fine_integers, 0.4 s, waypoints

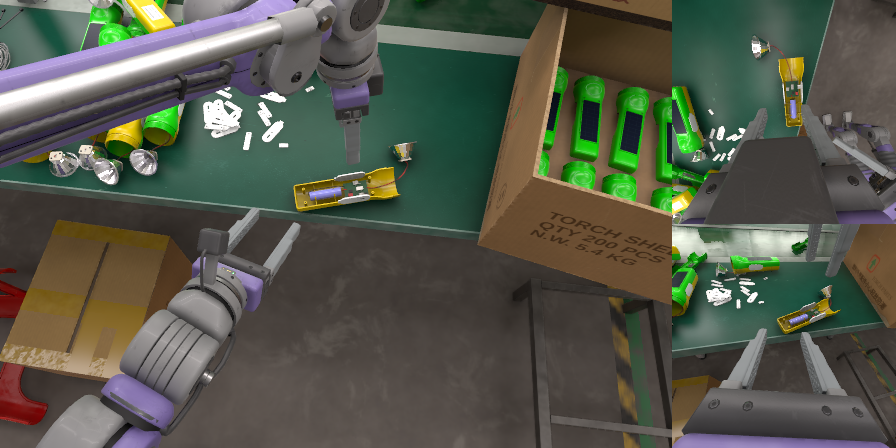R 400 376 83, 50 71 -50, 82 -57 0, 50. L 525 459 133, 7 -1 -100, -7 -100 1, 50. Camera 412 106 677, 11 39 -91, 97 -23 2
39981,37575,8292,-21101,-11044,-12197,4965,52547,45885,13252,31298,-1063,1160,5000

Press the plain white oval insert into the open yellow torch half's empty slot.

done
